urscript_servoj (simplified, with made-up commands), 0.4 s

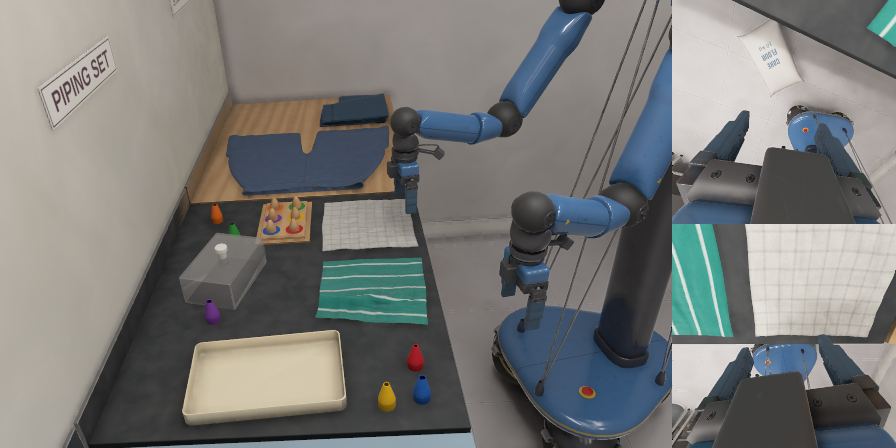R joints -14 31 77 0 -108 14, 595 -87 916, 0 0 -100, 0 -100 0, 94. L joints 23 19 96 0 -115 -23, 501 397 916, 0 0 -100, 0 -100 0, 94. Torso joints 704. Base. Camera 985 1208 1692, -13 -84 -53, -98 19 -6
right: servoj([-0.2451, 0.5375, 1.3524, -0.0002, -1.8904, 0.2450])
right: rq_move(0)
left: servoj([0.4077, 0.3346, 1.6771, 0.0001, -2.0105, -0.4077])
left: rq_move(0)
set_torso([0.704])
set_base([0.000, 0.000, 0.0000])

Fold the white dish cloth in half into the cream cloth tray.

set_base([0.062, -0.073, 0.0767])
